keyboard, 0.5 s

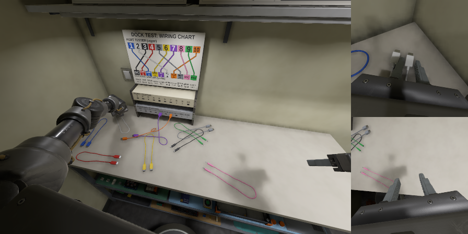R 504 412 208, -2 90 43, 100 -1 6, 50. L -438 639 731, -41 70 59, 82 0 57, 28. Base. Camera 656, 0 69 73, 100 0 0

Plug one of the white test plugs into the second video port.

L> s1 x28
